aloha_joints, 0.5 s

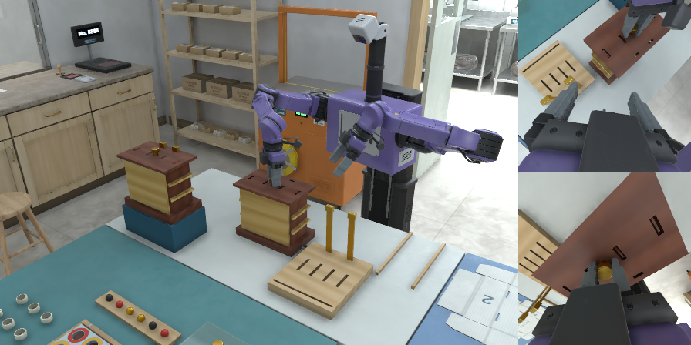R joints 111 17 78 75 -34 -109 111, 549 -39 229, -1 1 -100, -34 -94 0, 27. L joints 126 68 82 130 -52 -82 46, 437 144 312, 41 -38 -83, -68 -74 1, 94. Torso joints 719. Base. Camera 1580 1065 1009, -59 -68 -44, -74 67 -3
[2.194, 1.181, 1.434, 2.265, -0.907, -1.428, 0.799, 1.00, 1.929, 0.291, 1.360, 1.303, -0.592, -1.901, 1.935, 0.29, 0.719, 0.000, 0.000, 0.000]

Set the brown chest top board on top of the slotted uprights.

[2.189, 1.175, 1.432, 2.256, -0.909, -1.426, 0.794, 1.00, 1.892, 0.296, 1.344, 1.315, -0.639, -1.846, 1.903, 0.00, 0.719, 0.000, 0.000, 0.000]
